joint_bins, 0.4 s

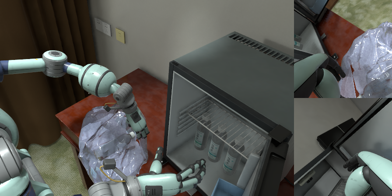R joints -3 16 48 145 35 -64 75, 430 -455 417, 93 33 -17, 35 -93 14, 96, tips 15 -12 123, 21 106 124, 4 106 125, -13 107 122. L joints 74 3 -92 71 71 -63 -24, 555 -90 112, 20 35 -91, -3 93 36, 50, tips 15 -14 124, 21 -79 126, 4 -79 125, -12 -80 122. Torso joints 463. Camera 108 -699 971, 49 57 -66, 76 -65 0

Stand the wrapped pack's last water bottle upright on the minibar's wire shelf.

128 128 128 128 128 128 128 255 128 128 128 128 128 128 128 128 128 128 128 128 125 114 122 108 125 127 109 134 128 128 128 128 128 128 128 128 128 128 128 128 128
